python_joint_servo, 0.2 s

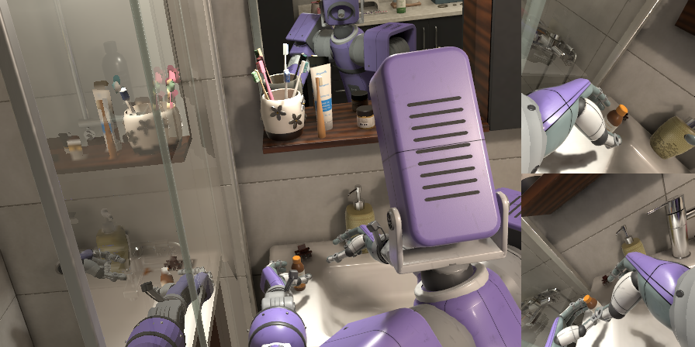R joints 28 27 3 125 4 -60 98, 560 -283 132, 77 44 -47, 50 -87 1, 39, tips 15 9 124, 15 84 126, 7 43 74, -10 40 66. L joints 79 -8 -64 42 -138 3 -103, 657 -234 57, 12 -94 -33, -99 -10 -6, 62, tips 15 -8 124, 21 -85 125, 4 -85 125, -13 -86 121. Torso joints 417. Camera -292 635 938, 69 -59 -42, -68 -72 -12
right.servo_j([0.496, 0.470, 0.044, 2.183, 0.069, -1.055, 1.705])
right.gripper.move(0.039)
right.move_thumb(0.015, 0.009, 0.124)
right.move_index(0.015, 0.084, 0.126)
right.move_middle(0.007, 0.043, 0.074)
right.move_ring(-0.010, 0.040, 0.066)
left.servo_j([1.385, -0.133, -1.119, 0.730, -2.412, 0.054, -1.804])
left.gripper.move(0.062)
left.move_thumb(0.015, -0.008, 0.124)
left.move_index(0.021, -0.085, 0.125)
left.move_middle(0.004, -0.085, 0.125)
left.move_ring(-0.013, -0.086, 0.121)
torso.move(0.417)

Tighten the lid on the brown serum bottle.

right.gripper.move(0.040)
right.move_index(0.015, 0.084, 0.125)
right.move_ring(-0.010, 0.040, 0.065)
left.servo_j([1.339, -0.071, -1.040, 0.865, -2.462, 0.133, -1.821])
left.move_thumb(0.015, -0.007, 0.124)
left.move_index(0.021, -0.085, 0.126)
left.move_ring(-0.012, -0.086, 0.121)
